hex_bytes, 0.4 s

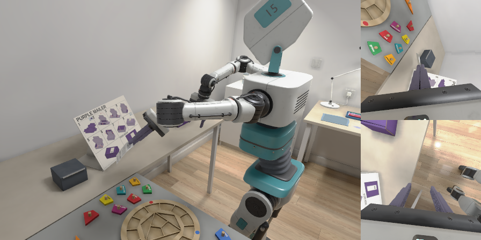R 110 555 1235, -18 98 10, 86 21 -46, 66. L -197 527 932, -75 63 -19, -61 -78 -16, 0. Base. Camera 734, 2 40 92, 100 -4 0

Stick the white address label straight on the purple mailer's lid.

8008008008008008007CD800800800800800800FF78008007A8
